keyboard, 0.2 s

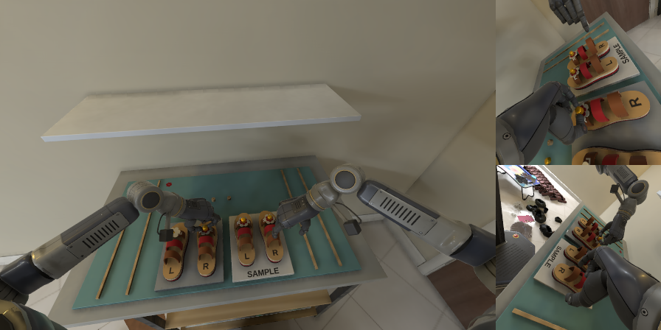R 120 531 277, 0 100 0, -99 0 -12, 43, tips 15 7 125, 15 87 125, 7 43 74, -10 40 66, -22 39 59. L -140 583 323, -1 100 0, -92 -1 -39, 7, tips 18 -31 106, 18 -63 108, 6 -43 72, -10 -40 63, -22 -40 57. Base. Camera 670, 0 68 73, 100 0 0

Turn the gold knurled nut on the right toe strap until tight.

R> x1 L> q20 x1 thumb 0 -1 0 middle 0 0 1 ring 0 0 2 little 0 1 2
